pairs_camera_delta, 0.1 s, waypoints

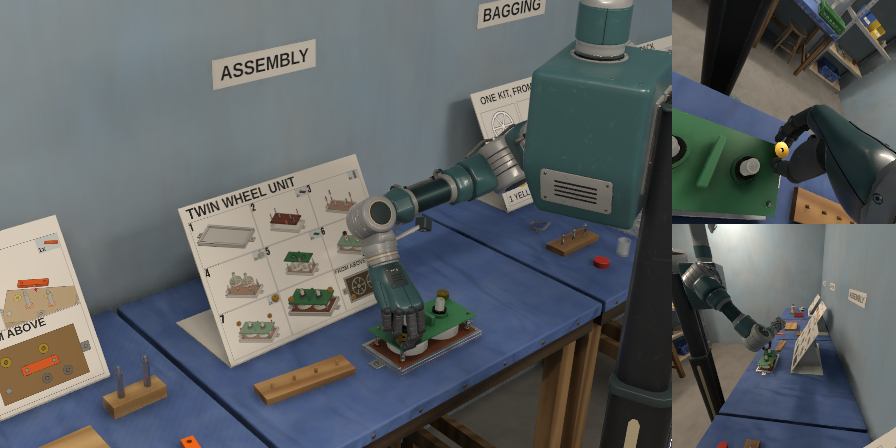R 121 202 1642, -1 89 45, 46 40 -79, 21, tips 15 28 125, 24 64 126, 6 64 126, -10 40 65, -22 39 59. Base. Camera 980, 1 -89 -45

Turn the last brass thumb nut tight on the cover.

position x=+0 y=+0 z=+0 rotation rx=-0.2 ry=-9.3 rz=-5.1 grip=-16 thumb thumb_x=+0 thumb_y=+2 thumb_z=+0 index index_x=+0 index_y=-4 index_z=+0 middle middle_x=+0 middle_y=-4 middle_z=+0 ring ring_x=+0 ring_y=+0 ring_z=+1 little little_x=+0 little_y=+0 little_z=+0 | base forward=+0 left=+0 turn_left=+0.0
